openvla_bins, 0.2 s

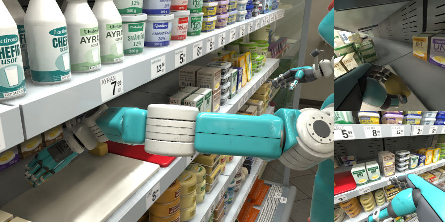R 325 -72 995, -78 63 -5, -31 -31 90, 63, tips 10 -8 81, 14 69 82, 3 70 83, -8 70 80, -19 69 68. L -261 121 709, -60 64 48, 49 -18 85, 35, tips 10 -3 82, 14 -48 83, 2 -49 83, -9 -49 80, -18 -58 72. Camera 421, 0 -94 -34

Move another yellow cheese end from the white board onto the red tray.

128 128 128 128 128 128 255 128 128 128 128 128 128 128 128 128 128 128 128 128 128 128 130 127 131 130 131 129 83 128 128 128 128 128 128 128 127 128 128 128 128 128 128 128
